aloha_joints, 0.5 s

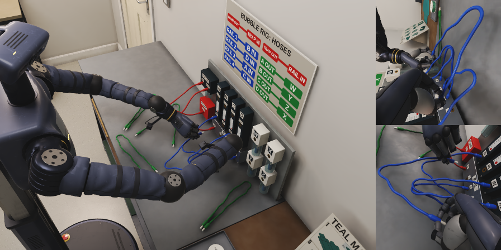R joints 67 21 -73 47 91 -71 -47, 624 -156 66, -23 -19 -95, 33 91 -26, 0, tips 18 36 106, 19 56 108, 6 45 62, -10 43 56, -22 41 51. L joints 46 28 -64 90 42 -35 -49, 626 23 103, 73 0 -68, 0 100 -1, 0, tips 15 -37 125, 16 -57 126, 7 -45 63, -10 -43 56, -22 -41 51. Torso joints 791. Base. Camera 170 -858 1157, 30 64 -71, 90 -43 0
[0.801, 0.487, -1.108, 1.574, 0.735, -0.611, -0.850, 0.00, 0.015, -0.037, 0.125, 0.016, -0.057, 0.126, 0.007, -0.045, 0.063, -0.010, -0.043, 0.056, -0.022, -0.041, 0.051, 1.166, 0.371, -1.276, 0.817, 1.583, -1.247, -0.822, 0.00, 0.018, 0.036, 0.106, 0.019, 0.056, 0.108, 0.006, 0.045, 0.062, -0.010, 0.043, 0.056, -0.022, 0.041, 0.051, 0.791, 0.000, 0.000, 0.000]

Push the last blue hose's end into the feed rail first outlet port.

[0.920, 0.342, -1.254, 1.119, 1.132, -0.373, -1.222, 0.00, 0.019, -0.066, 0.112, 0.021, -0.029, 0.112, 0.007, -0.045, 0.063, -0.011, -0.043, 0.056, -0.021, -0.041, 0.051, 1.165, 0.372, -1.276, 0.820, 1.583, -1.247, -0.820, 0.00, 0.020, 0.050, 0.098, 0.022, 0.042, 0.099, 0.006, 0.045, 0.062, -0.010, 0.044, 0.055, -0.021, 0.041, 0.052, 0.791, 0.000, 0.000, 0.000]
